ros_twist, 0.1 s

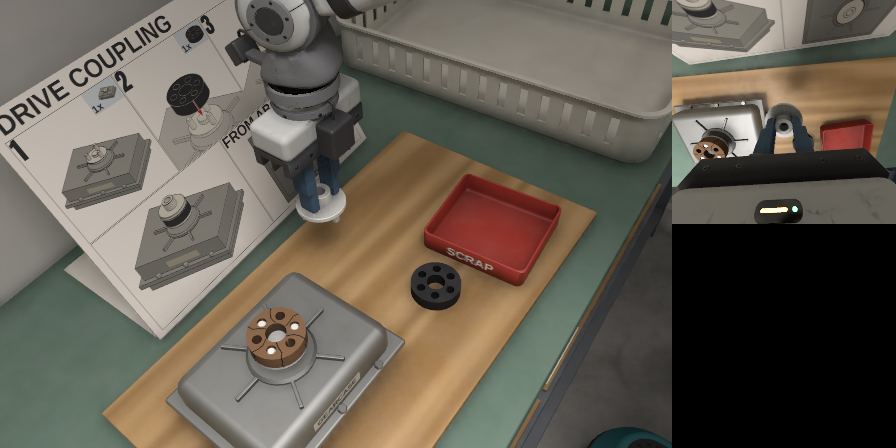R 598 179 979, 0 0 -100, 1 -100 0, 23. Camera 253 501 1442, 48 -47 -74, -77 -63 -9

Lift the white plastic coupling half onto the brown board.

twist: {linear: {x: 0.022, y: -0.039, z: -0.202}, angular: {x: 0.00, y: 0.00, z: 0.00}}
gripper: {position: 0.001}
